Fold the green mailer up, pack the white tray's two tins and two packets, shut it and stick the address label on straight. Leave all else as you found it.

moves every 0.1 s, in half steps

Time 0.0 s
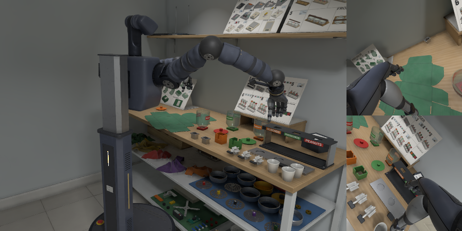C516 R622586552500600500553500585096t515488623i521606624m504606625r487607622l472604602e540508518 L528583719500600500447500415096t515512623i521394624m504394625r487393622l472396602e438550718

hold
R501500503
R502500513501496498500
R505500534503492495500e510500506
R509500555507486492500e517500510
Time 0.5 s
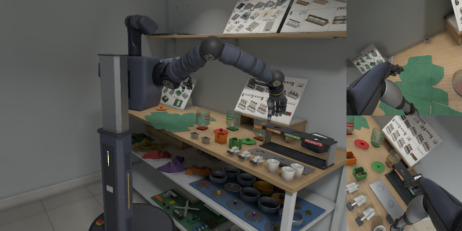C516 R623586556502600501551498586096t515488623i521606624m504606625r487607622l472604602e542508518 L529583719500600500447500415096t515512623i521394624m504394625r487393622l472396602e438550718

R511502574509482489500e525506513
R511504595511478486500e530508516
R507504614515474483500e534508521
R501504627517472483500e539512524
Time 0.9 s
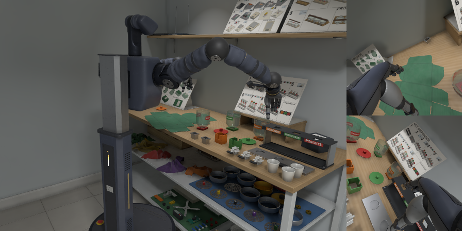C516 R626587577511599511535486593096t515488623i521606624m504606625r487607622l472604602e548509522 L529583719500600500447500415096t515512623i521394624m504394625r487393622l472396602e438550718

R494508639519472481500e543518526
R483510649521472480500e546524528
R472512651523474481500e548532529
R461514651523476481500e549538532
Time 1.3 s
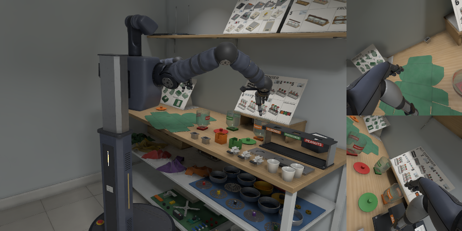C516 R623588605519594526514471595096t515488623i521606624m504606625r487607622l472604602e559514529 L529583719500600500447500415096t515512623i521394624m504394625r487393622l472396602e438550718

R449516647522480483500e547544531
R437520640520484486500e546552532
R428522627518486490500e543560530
R420524613514488492500e537568527
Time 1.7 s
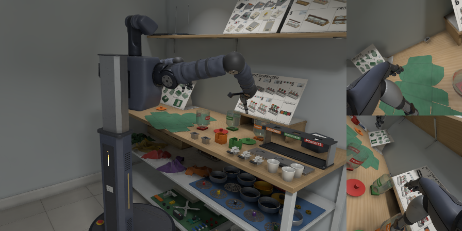C516 R610593641525586545495455589096t515488623i521606624m504606625r487607622l472604602e569525536 L529583719500600500447500415096t515512623i521394624m504394625r487393622l472396602e438550718

R416524597509492496500e531572523
R416528578503494499500
R420528559495494501500
R429528541491494504500
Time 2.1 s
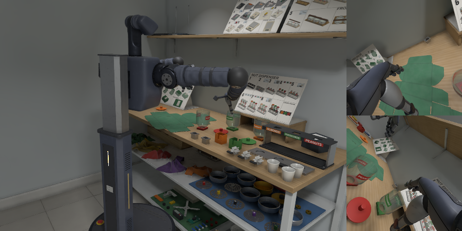C516 R591599659523585547490454588096t515488623i521606624m504606625r487607622l472604602e575541541 L529583719500600500447500415096t515512623i521394624m504394625r487393622l472396602e438550718

R434530524484490507500
R438526510481486508500e497576505
R438524495479482511500e492568502
R440522483478478513500e488562500
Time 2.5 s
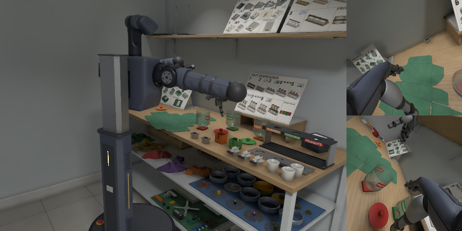C516 R577606661513592537484466593096t515488623i521606624m504606625r487607622l472604602e574558542 L529583719500600500447500415096t515512623i521394624m504394625r487393622l472396602e438550718

R442512477482472515500e485558498
R442502472487466518500e483554497
R444494469491462518500e481552496
R445486467499462518500e480546495
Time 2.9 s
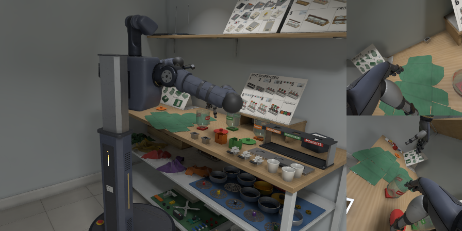C516 R563607655494596528465472589096t515488623i521606624m504606625r487607622l472604602e571570542 L529583719500600500447500415096t515512623i521394624m504394625r487393622l472396602e438550718

R449480465504462516500e478542494
R455474466508464514500e480538495
R461472467511466513500
R469472470513470513500
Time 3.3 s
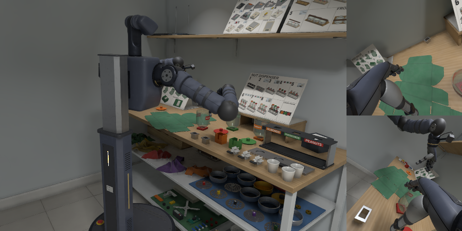C516 R552601647476593529445462575096t515488623i521606624m504606625r487607622l472604602e566578540 L528583719500600500447500415096t515512623i521394624m504394625r487393622l472396602e438550718

R476476474513474510500
R481478477511480509500
R485482482509484508500
R491490488507490504500e495504497
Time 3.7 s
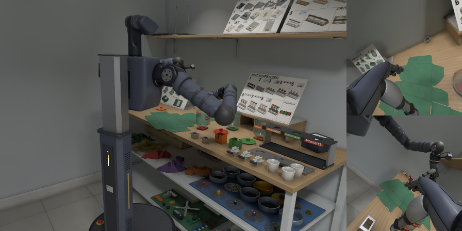C516 R547596642465588533437452561096t515488623i521606624m504606625r487607622l472604602e563583540 L529583719500600500447500415096t515512623i521394624m504394625r487393622l472396602e438550718

R496494495503496502500
hold
hold
hold
B500500498
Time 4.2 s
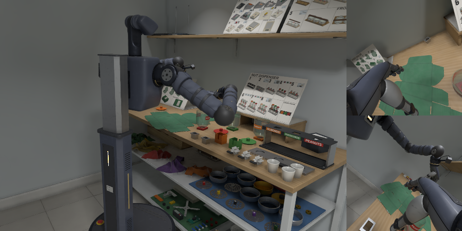C516 R547595641463587534436450559096t515488623i521606624m504606625r487607622l472604602e562583539 L529583719500600500447500415096t515512623i521394624m504394625r487393622l472396602e438550718

B500500494
B500500487
B500500481
B500500475
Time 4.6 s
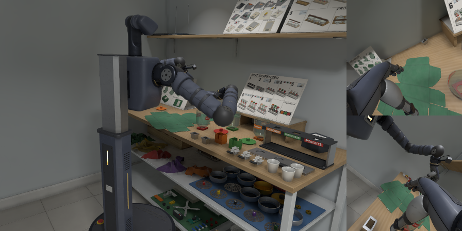C516 R548595638464587535438450561096t515488623i521606624m504606625r487607622l472604602e560583535 L533583717500600500444500417096t515512623i521394624m504394625r487393622l472396602e442550718

R501500498 B500500470
L501500498 B500500465
B500500460
B500500454
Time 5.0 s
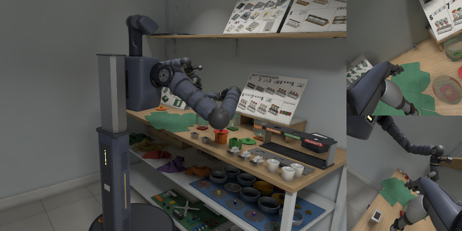C516 R552595627468587538445450567096t515488623i521606624m504606625r487607622l472604602e553583523 L545583706500600500435500424096t515512623i521394624m504394625r487393622l472396602e455550718

R499500497 B500500449
B500500445
B500500441
L501498498 B500500437
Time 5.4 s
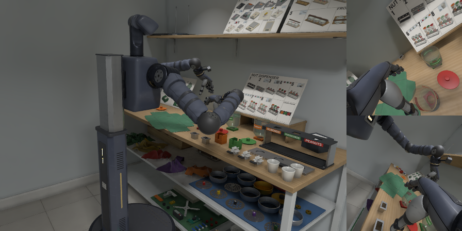C516 R555595608475587543457450575096t515488623i521606624m504606625r487607622l472604602e539583506 L562583688500600500424500436096t515512623i521394624m504394625r487393622l472396602e475550715

B500500433
B500500429
B500500426
B500500424
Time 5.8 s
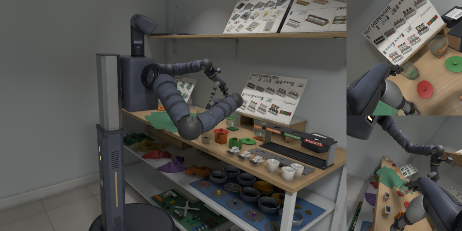C516 R555595584485587548475450583096t515488623i521606624m504606625r487607622l472604602e517583488 L579583661500600500411500454096t515512623i521394624m504394625r487393622l472396602e500550705

B500500422
B500500419
B500500418
L498500499 B500500417
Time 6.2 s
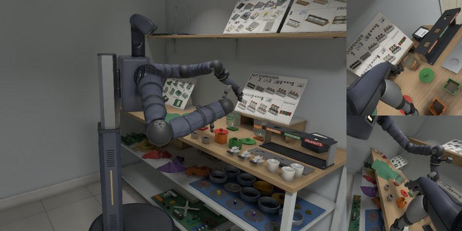C516 R549595558497587550496450587096t515488623i521606624m504606625r487607622l472604602e489583474 L591583626500600500403500477096t515512623i521394624m504394625r487393622l472396602e525550689

R498498499 B500500416
B500500415
B500500416
B500500417
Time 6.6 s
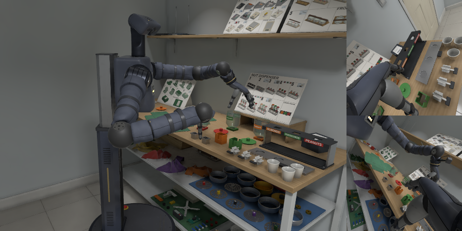C516 R535595532510587549518450585096t515488623i521606624m504606625r487607622l472604602e455583467 L593583587500600500400500503096t515512623i521394624m504394625r487393622l472396602e546550665

B500500417
B500500418
B500500421
B500500423
